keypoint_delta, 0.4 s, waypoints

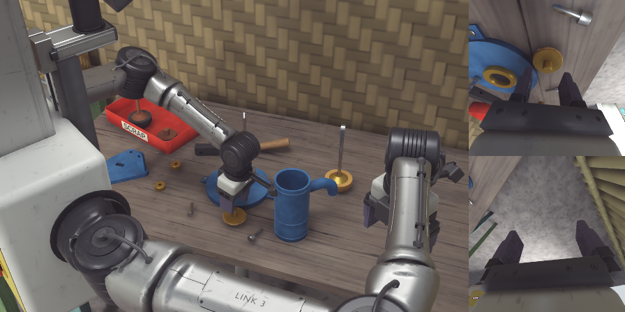R 243 726 701, 0 100 0, 61 0 -80, 94. L -42 1015 1112, -12 99 10, -60 0 -80, 47. Base. Camera 1083, -3 62 79, 100 4 0

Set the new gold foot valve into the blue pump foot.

R500500500 L500532499507499511492499490 B500500500
